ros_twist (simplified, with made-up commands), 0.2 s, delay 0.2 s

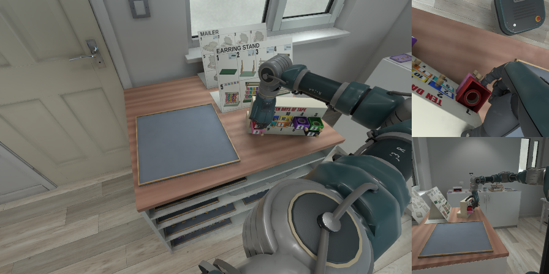R 284 -615 954, 41 -54 -73, -44 59 -68, 57, tips 14 -3 124, 15 94 126, 7 44 74, -10 40 66, -22 39 60. Base. Head -50 48. Camera 100 -64 1422, 43 -51 -74, -77 -64 0

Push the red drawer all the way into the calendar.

twist: {linear: {x: 0.005, y: -0.008, z: 0.010}, angular: {x: -0.03, y: -0.05, z: 0.02}}
gripper: {position: 0.042}
thumb: {thumb_x: -0.001, thumb_y: 0.010, thumb_z: 0.000}
index: {index_x: 0.000, index_y: 0.000, index_z: 0.000}
middle: {middle_x: 0.000, middle_y: 0.000, middle_z: 0.000}
ring: {ring_x: 0.000, ring_y: 0.000, ring_z: 0.000}
little: {little_x: 0.000, little_y: 0.000, little_z: 0.000}
cmd_vel: {linear: {x: 0.000, y: 0.000}, angular: {z: 0.00}}
head: {pan: 0.00, tilt: 0.00}
